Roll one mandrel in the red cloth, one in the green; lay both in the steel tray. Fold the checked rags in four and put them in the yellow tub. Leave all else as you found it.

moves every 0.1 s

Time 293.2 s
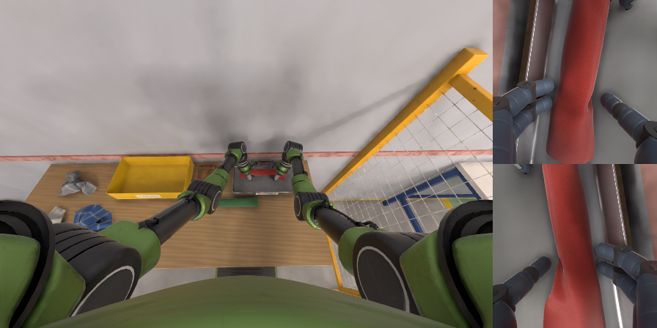C558 R541722375466591526508475597052t500463646i512531646m488532647e559641295 L510722375533591526510525404054t500539645i512468646m488467647e465634301 E500558

R500489497i500502500 L499489496502499500500t500486498i500505499m500505499
R500485496503501500500t500502500 L499486496503499500500t500484497i500508498m500508498
R499483496503501500500t500501500i500501500 L499484496504499500500t500504501i500496501m500498501
R499484496504501500500t500506499i500496499m500496499 L499484496503499500500
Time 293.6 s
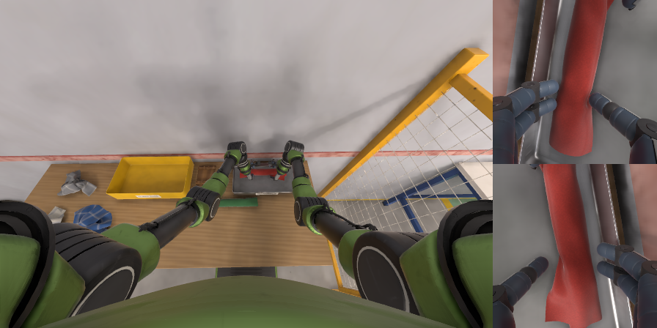C558 R541717374467590529509472596054t500461646i512533646m488533646e559643290 L510717375532590530511528404036t500525643i512473645m488472645e464638296 E500558

R499485497503501500500t500501500i500501500m500501500 L500485496503499500500t500509502i500494501m500495501
R500488498502501500500t500505500i500498500m500498500 L500488498t500504500i500497500m500497500
R500491498502501500500t500501500i500503500m500503500 L500491498i500498500
Ri500502500m500502500 L499494499501499500500t500501500
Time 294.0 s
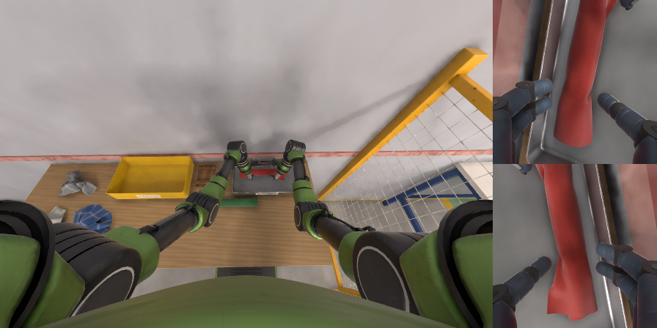C558 R541713374467589532510469595049t500465645i512532646m488531646e559645287 L510713374532589532511530405051t500535645i512467646m488467647e463641292 E500558

hold
hold
hold
hold
R499496499 L500497499
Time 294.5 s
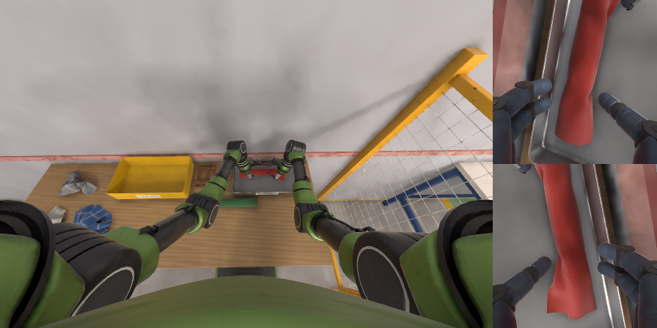C558 R541713374467589533510469594051t500465645i512534646m488533646e559646286 L510713374532589533512531406052t500535645i512466646m488466647e463641291 E500558

R499490499e500490503 L500491499e500490502
R499481499e500481503 L500481498e500481502
R500473499e500473503 L500473498e500474502
R500470498e500472503 L499470498e500472502
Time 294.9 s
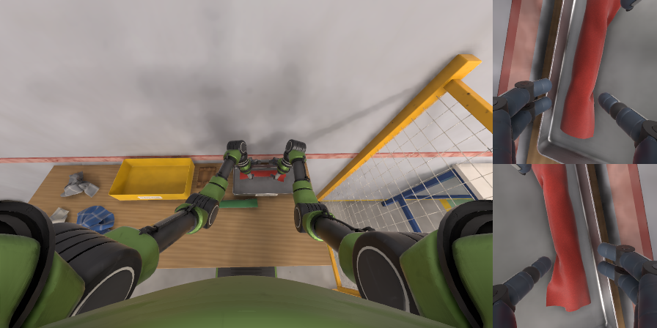C558 R541712374467589533510469594051t500465645i512534646m488533646e559647286 L510712374532589533512531406052t500535645i512466646m488466647e463642291 E500558

R500471498e500472503 L499471498e500472502
R499477499e500472504 L499477499e501472503
R499486499 L499486499
hold
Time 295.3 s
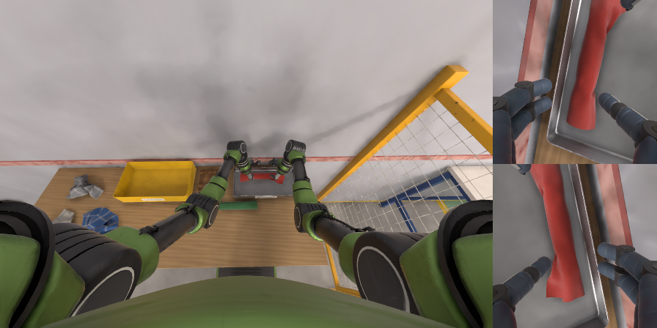C558 R541713374467589533510469594051t500465645i512534646m488533646e559646286 L510713374532589533512531406052t500535645i512466646m488466647e463641292 E500558

R500498499
hold
L500499499
hold
hold
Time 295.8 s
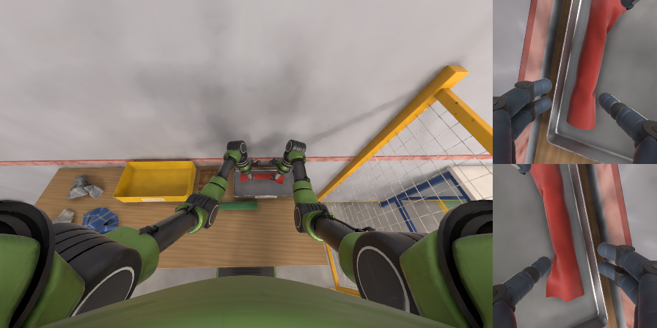C558 R541712374467589533510469594051t500465645i512534646m488533646e559646286 L510713374532589533512531406052t500535645i512466646m488466647e463641291 E500558

R495499495 L496499495
R490499490 L490499490501500499500
R483499484501500501500 L483499483502500499500
R478499479502501501500t500501500 L478499478502499499500t500499500i500501500m500501500
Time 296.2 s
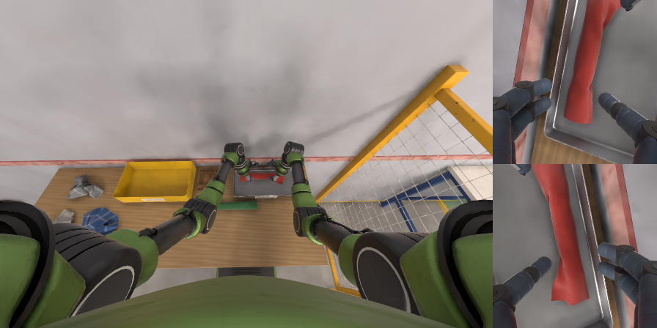C558 R538712370467588533510468594051t500465645i512534646m488533646e558647283 L506713370532588534512532406052t500535645i512466646m488466647e461644287 E500558

R474500474503501501500 L474500474503499499500
R471501471503501501500 L471501471503499499500
R470502470503501501500 L470502470503499498500
R469503470503501502500 L469503470503498498500t500499500
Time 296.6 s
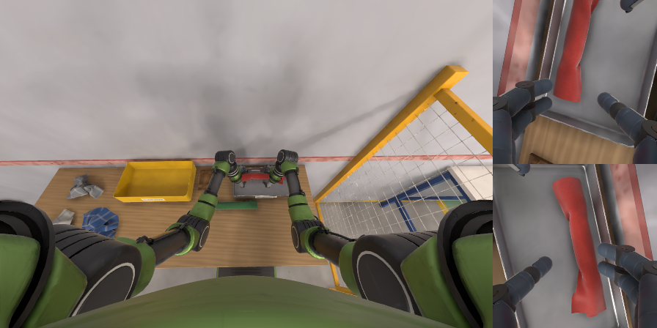C558 R528713361467587537512465593051t500465645i512534646m488533646e556651273 L497713361533587537514535407051t500535645i512467646m488467647e455650275 E500558

R469503471503501502500i500499500 L470503470503498498500
R470503471 L470503470503499499500
R471503471 L470504470501500499500
R471504471499499501500 L470505471499501500500
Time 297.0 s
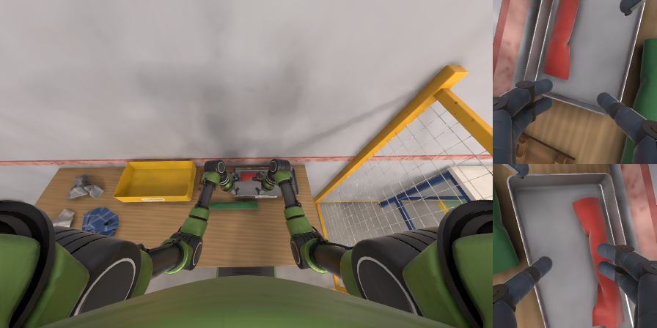C558 R518714352466586539513463592050t500465645i512533646m488533646e555653262 L487714351534585540516537408050t500534645i512467646m488467647e450653261 E500558

R471506471497498501500 L470506471497501500500
R471508472496498501500 L471508472496501500500
R471511472495498501500 L471511472495501500500
R471512472495498501500 L472512472495502500500
